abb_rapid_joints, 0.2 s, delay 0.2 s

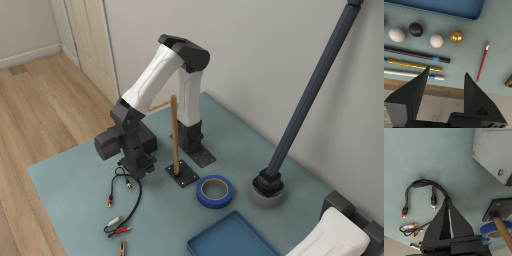R joints 3 -3 132 52 76 -93, 293 -287 13, -3 25 -97, -99 -11 0, 5. L joints 1 21 80 75 89 -1, 398 292 112, 5 -3 -100, 4 100 -2, 75. Camera 559 381 831, -44 -61 -66, -81 59 0
T_ROB_R: MoveAbsJ [3.4,-3.3,131.8,52.3,75.6,-93.3], vmax, fine, tool0;
T_ROB_R: g_MoveTo 4.8;
T_ROB_L: MoveAbsJ [0.9,21.4,80.5,74.9,88.6,-1.1], vmax, fine, tool0;
T_ROB_L: g_MoveTo 75.0;

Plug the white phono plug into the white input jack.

T_ROB_R: MoveAbsJ [3.3,-3.4,131.7,51.6,75.5,-86.4], vmax, fine, tool0;
T_ROB_R: g_MoveTo 0.0;
